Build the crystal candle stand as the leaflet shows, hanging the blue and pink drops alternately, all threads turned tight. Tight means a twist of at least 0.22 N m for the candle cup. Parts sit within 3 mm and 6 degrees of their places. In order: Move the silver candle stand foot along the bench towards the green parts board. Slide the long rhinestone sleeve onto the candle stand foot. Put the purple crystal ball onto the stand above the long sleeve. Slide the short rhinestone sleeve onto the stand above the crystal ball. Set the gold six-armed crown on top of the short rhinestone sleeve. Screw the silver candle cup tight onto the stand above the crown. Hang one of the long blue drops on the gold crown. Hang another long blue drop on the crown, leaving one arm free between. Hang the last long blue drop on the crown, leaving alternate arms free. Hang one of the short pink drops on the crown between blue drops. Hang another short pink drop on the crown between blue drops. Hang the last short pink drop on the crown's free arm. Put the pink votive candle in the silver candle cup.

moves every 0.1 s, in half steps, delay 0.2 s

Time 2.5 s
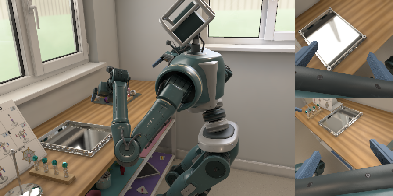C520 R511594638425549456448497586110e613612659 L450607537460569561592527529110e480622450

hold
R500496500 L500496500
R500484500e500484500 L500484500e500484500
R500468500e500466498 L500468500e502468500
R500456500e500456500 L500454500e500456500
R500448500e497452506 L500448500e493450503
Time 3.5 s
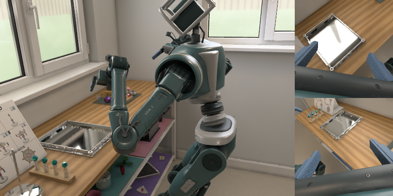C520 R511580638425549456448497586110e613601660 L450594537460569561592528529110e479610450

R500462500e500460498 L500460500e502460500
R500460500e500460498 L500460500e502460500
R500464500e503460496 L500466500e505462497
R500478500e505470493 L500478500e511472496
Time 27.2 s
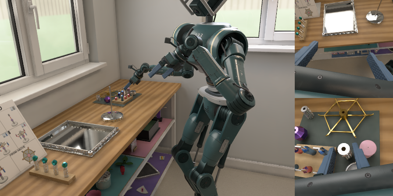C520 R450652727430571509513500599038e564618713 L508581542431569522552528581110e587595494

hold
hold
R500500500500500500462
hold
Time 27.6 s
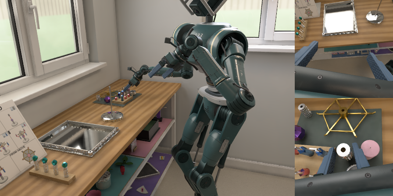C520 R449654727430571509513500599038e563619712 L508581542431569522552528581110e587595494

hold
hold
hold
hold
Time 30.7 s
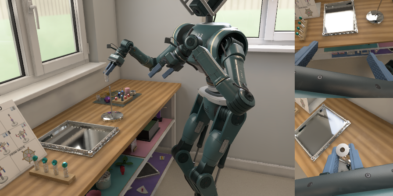C520 R432601637441571462445499584022e507605704 L508581542431569522552528581110e587595494

hold
R500500500500500500500
hold
hold
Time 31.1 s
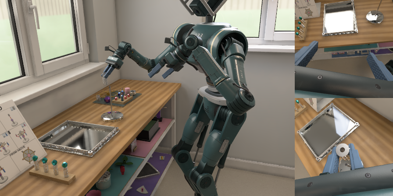C520 R432602629443570457440500580022e505605699 L508581542431569522552528581110e587595494

R517504505
R531508510
R526510511
R515514507
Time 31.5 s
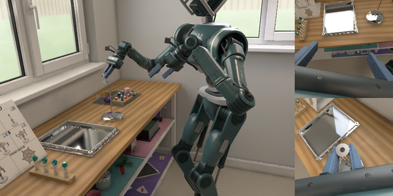C520 R433603629443571458440500580022e505606700 L508581542431569522552527581110e587595494

R506516501
R502514500
hold
hold
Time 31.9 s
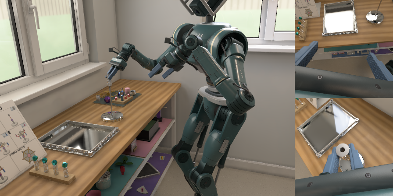C520 R437605631443570457440500580022e509607703 L508581542431569522552527581110e587595494

hold
R497504504495500495500
R495508507489500492500
R497510506491500494500
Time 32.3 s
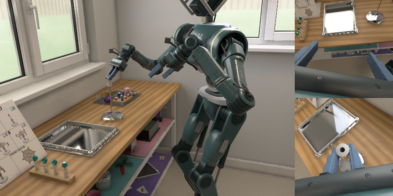C520 R437606631443571458440500580022e510607703 L508581542431569522552527581110e587595494

R497512504
R500512500507502503500
R503508496513502509500
R502504498511500508500
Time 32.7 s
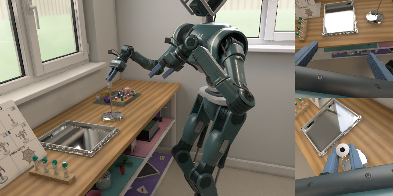C520 R437608631447570453440508579022e511608704 L508581542430569522552528581110e587595494

hold
hold
R500524500
R500548500
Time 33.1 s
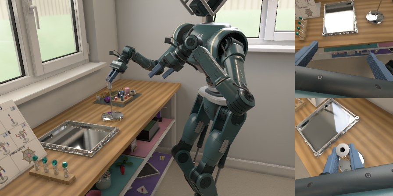C520 R437609631443570457440500580022e511608704 L508581542431569522552527581110e587595494

R500564500
R500566502
R500568502
R500568502
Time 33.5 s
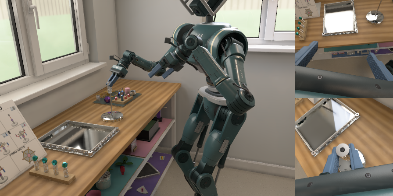C520 R437618631443571457440500580022e515611704 L508581542431569522552527581110e587595494

R500568502500502500500
R500568500
R500570500
R500568500
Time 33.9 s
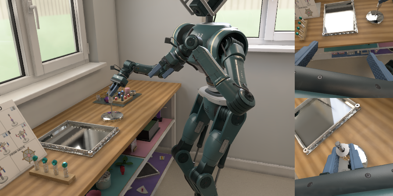C520 R437633631443570457440500580022e521615704 L508581542431569522552528581110e587595494

R500558500
R500546500
R500534500
R500520500
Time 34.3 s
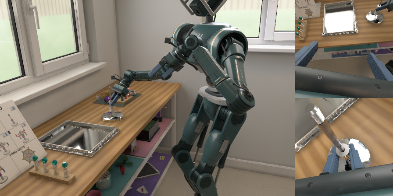C520 R437647631443570458440500580022e525618703 L508581542431569522552527581110e587595494

R500510500
R500506500500500498500
hold
hold
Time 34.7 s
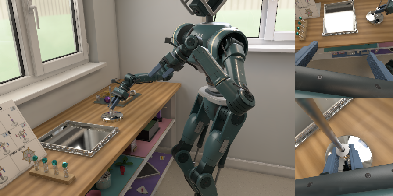C520 R437652631443570458440499580022e526618702 L509581542430569522552528581110e587595494

R502506500500500500522
hold
hold
hold
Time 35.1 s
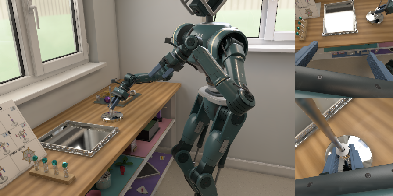C520 R437652631443571458440499580023e526619702 L508581542430569522552528581110e587595494

hold
hold
R512482510
R526462521500502498500
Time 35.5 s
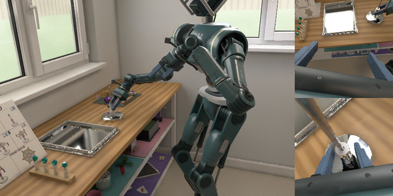C520 R437653631443571458440499580044e526619702 L508581542431569522552528581110e587595494

R531452530503506494500
R530448534506512491500
R517442538509520485500
R507440540510526481500
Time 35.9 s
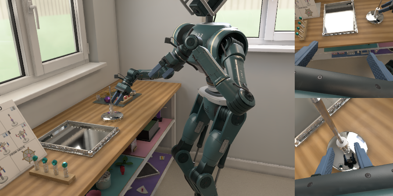C520 R442644636444573461443500582044e528617707 L508581542430569522552528581110e587595494

R494438544510528481500
R485440546508530481500e456486483
R476444548507530483500e453484481
R471448547505530485522e448476484
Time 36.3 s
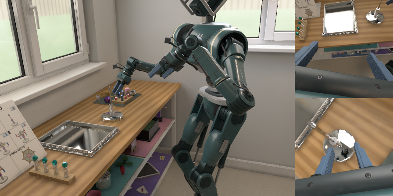C520 R443631645447582477460500592044e523613708 L508581542431569522552527581110e587595494

R464452552505532485500e445460500
R462458552503532484500e447446512
R457466555503532486500e453440520
R457476557502532488500e463442521
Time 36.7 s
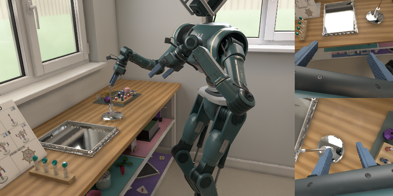C520 R436620656454588492483500599059e512608706 L508581542431569522552528581110e587595494

R458488557502532492500e473448523
R465500556499530494500e485464515
R471516556499530494500
R475528554499530494500
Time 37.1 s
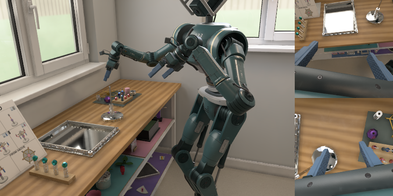C520 R427615669460592503508500600066e503595710 L508581542430569522552528581110e587595494

R482542550499532496500
R489552549498534498500
R496560544500534498500
R499560536500534498500
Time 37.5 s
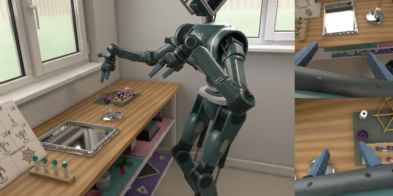C520 R423622680466593511531500595066e503594711 L508581542431569522552528581110e587595494

R502562531500534500500
R505562527500536500500
R506564523502536500500e505512495
R504560519502532502500e501508496
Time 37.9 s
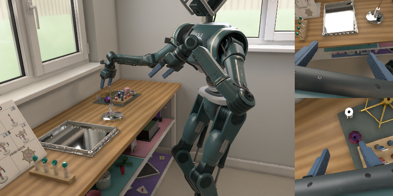C520 R423636689470593519555500583066e505598710 L508581542431569522552527581110e587595494

R501548515502526502500e500508492
R501534506502520500500e498502491
R500516502
R500504502500502500500
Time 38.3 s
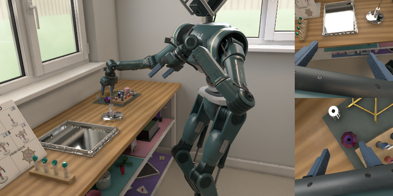C520 R423647692474593527572500569066e506600708 L508581542431569522552528581110e587595493

hold
hold
R501520515500502500500
R501540529
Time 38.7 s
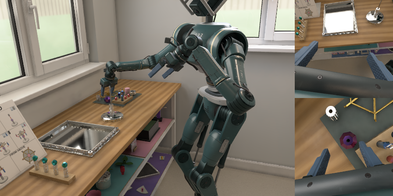C520 R423649693475593528574500567066e506600708 L508581542431569522552528581110e587595494

R497552526500502500500
R495548515
R497538506
R498524502e496500497
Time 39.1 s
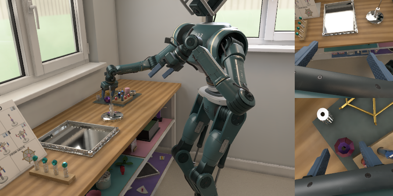C520 R423657698476593528575500566066e507601708 L508581542431569522552528581110e587595494

R498510502
hold
R500500500
R500500500500500500460
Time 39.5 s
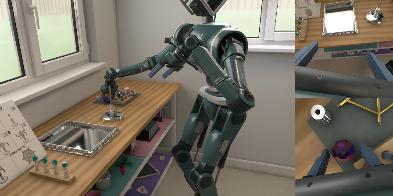C520 R422661698475593528575500566066e506602707 L508581542431569522552527581110e587595494

R500500500500500500460
R500500498500500500460
R500500498500500500460
R500500500500500500460
R500500500500500500490
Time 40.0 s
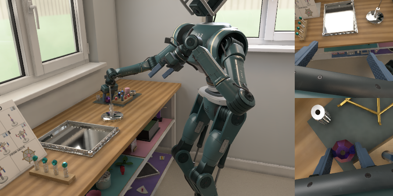C520 R422661698475593528575500566045e506602707 L508581542431569522552528581110e587595494

R500500500500500500490
R500500500500500500490
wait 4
R500476500
R500450500500498500500
R499438496500488500500
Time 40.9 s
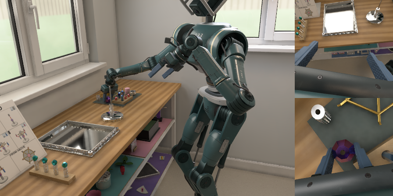C520 R422661698475593528575500566043e506602707 L508581542431569522552527581110e587595494

R500438490500478500500
R504438478500470500500
R506440467500466500500
R510442457500464500500
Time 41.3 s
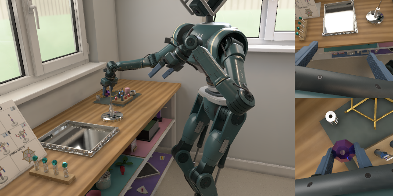C520 R422648696472593525567500574043e507598711 L508581542431569522552528581110e587595494

R514446450500462500500
R516450446500462500500
R517452444500464500500
R520454441500464500500
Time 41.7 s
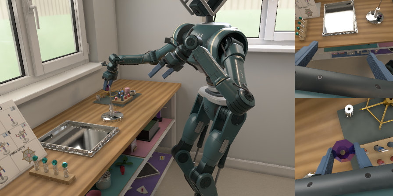C520 R425636686466593517544500590043e507594716 L508581542431569522552527581110e587595494

R522456441500464500500
R522458439500462500500
R524460439498462500500
R524460437498464500500
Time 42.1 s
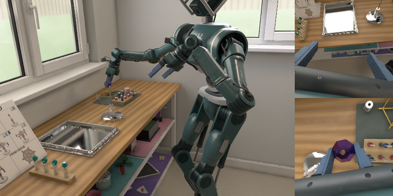C520 R429626673463593507518500598043e506591717 L508581542431569522552527581110e587595494

R526460438500464500500
R528462438500464500500
R529464436500464500500
R529466436500462500500
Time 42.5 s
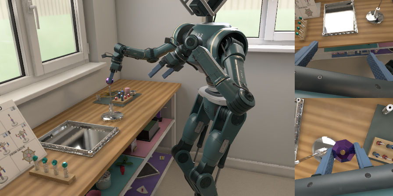C520 R434618662463593498493500600043e504590715 L508581542431569522552528581110e587595494

R529470436500464500500
R531474435500464502500
R528482438500466502500e485510471
R522496451498474500500
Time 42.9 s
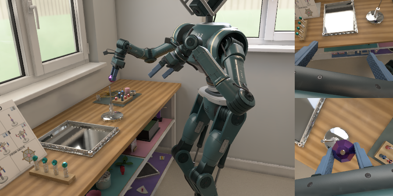C520 R441610646465593487463500593043e500589711 L508581542431569522552528581110e587595494

R513504464498482500500
R506504481500490500500
hold
hold
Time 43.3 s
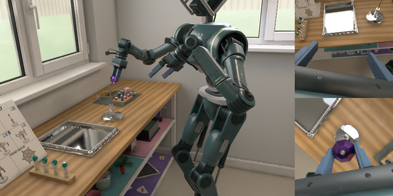C520 R445610636468593480447500585043e497591706 L508581542431569522552528581110e587595494

hold
R481504492
R464508485
R465512483
R474514489
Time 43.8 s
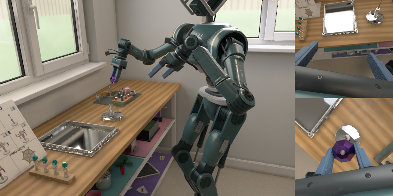C520 R445610635468593480446500584043e496591704 L508581542431569522552528581110e587595494

R487514495
R496516497
hold
hold
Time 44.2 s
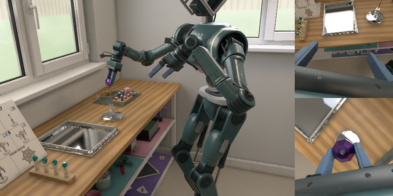C520 R438613633468593480447500585043e495591700 L508581542431569522552528581110e587595494

hold
R500504502493500497500
R497508504487500491500
R497510504
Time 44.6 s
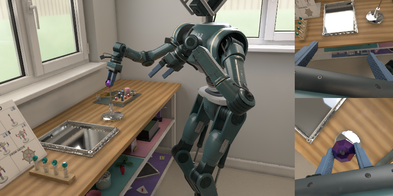C520 R438614632468593480447500585043e495592700 L508581542431569522552528581110e587595494

R500510502
R502510500507502505500
R502508498511502508500
R500504498509500506500
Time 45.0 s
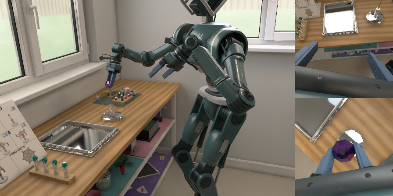C520 R438616633472593475447507584043e496593702 L508581542430569522552527581110e587595494

hold
hold
hold
R502520500
